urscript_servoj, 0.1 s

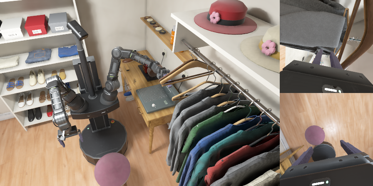R joints -29 26 -27 77 -9 81 6, 549 -197 1068, 0 0 -100, 0 -100 0, 110. L joints 32 -16 -25 107 88 56 -25, 458 561 1300, 100 1 3, -3 0 100, 30. Torso joints 533. Camera 1325 21 2142, -69 24 -68, 34 94 -1
servoj([-0.5016, 0.4592, -0.4661, 1.3458, -0.1500, 1.4089, 0.1014]) # right
rq_move(0) # right
servoj([0.5633, -0.2716, -0.4280, 1.8720, 1.5321, 0.9796, -0.4348]) # left
rq_move(185) # left
set_torso([0.533])

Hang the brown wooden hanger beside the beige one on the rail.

halt
